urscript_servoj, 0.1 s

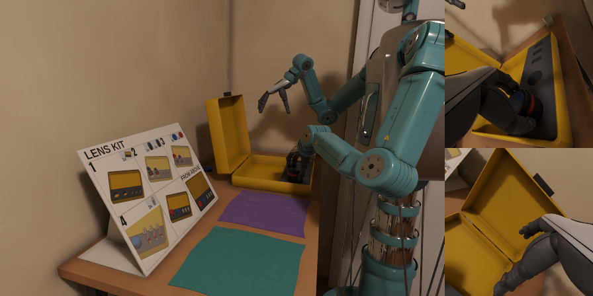R joints 40 24 -22 129 26 -115 34, 454 -193 280, 0 0 -100, 100 5 0, 96, tips 15 -12 123, 21 106 124, 4 106 125. L joints 20 26 -57 117 25 -53 2, 340 -15 68, 11 -16 -98, -48 86 -19, 52, tips 15 -14 124, 22 -80 125, 4 -80 125. Torso joints 359. Base. Camera 302 996 407, 30 -92 -24, -95 -31 0
servoj([0.6975, 0.4234, -0.3762, 2.2589, 0.4492, -2.0047, 0.5854]) # right
rq_move(0) # right
set_thumb([0.015, -0.012, 0.123]) # right
set_index([0.021, 0.106, 0.124]) # right
set_middle([0.004, 0.106, 0.125]) # right
servoj([0.3514, 0.4590, -0.9914, 2.0336, 0.4299, -0.9261, 0.0366]) # left
rq_move(118) # left
set_thumb([0.015, -0.014, 0.124]) # left
set_index([0.022, -0.080, 0.125]) # left
set_middle([0.004, -0.080, 0.125]) # left
set_torso([0.359])
set_base([0.000, 0.000, 0.0000])

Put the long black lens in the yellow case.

servoj([0.3517, 0.4583, -0.9915, 2.0338, 0.4292, -0.9283, 0.0373]) # left
rq_move(98) # left
set_thumb([0.015, -0.008, 0.124]) # left
set_index([0.022, -0.085, 0.125]) # left
set_middle([0.004, -0.085, 0.125]) # left
